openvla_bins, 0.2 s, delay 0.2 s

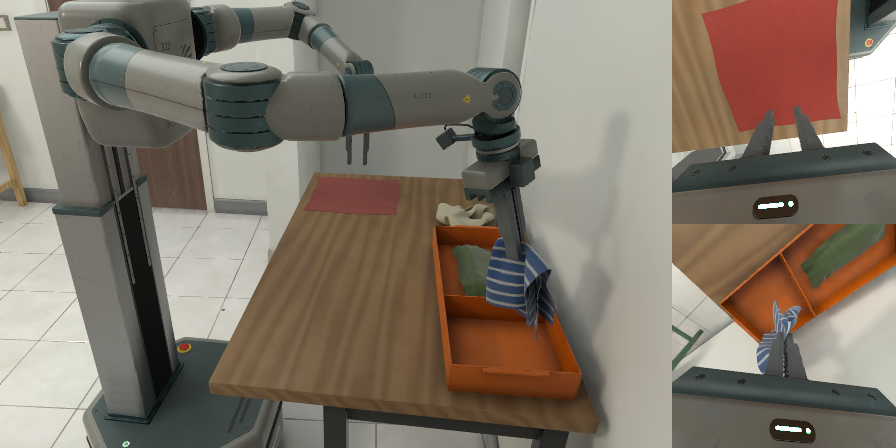R 290 41 839, 29 87 39, 74 -47 48, 3. L 65 -195 1595, 0 91 40, -99 -6 13, 36. Base. Camera 625, -1 -89 -45

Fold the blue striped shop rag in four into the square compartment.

130 129 129 132 146 131 1 128 128 128 128 128 128 72 128 128 128
